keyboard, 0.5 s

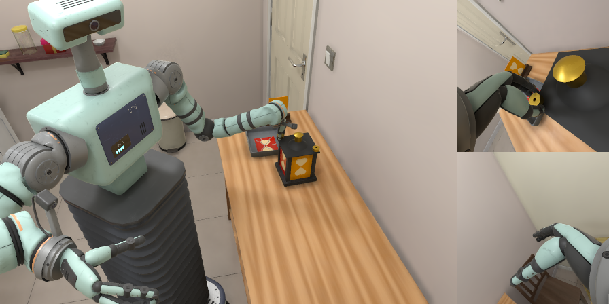R -149 427 268, 90 27 35, 36 0 -93, 81, tips 13 -10 103, 18 89 104, 3 90 105. L 167 830 1106, 0 100 1, -29 1 -96, 21, tips 12 -22 104, 20 -56 106, 6 -56 105. Base. Camera 1008, -4 63 77, 100 6 0

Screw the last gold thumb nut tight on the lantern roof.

R> a1 r1 w1 L> a1 f1 w1 e51 x15 thumb 0 1 0 index 0 1 0
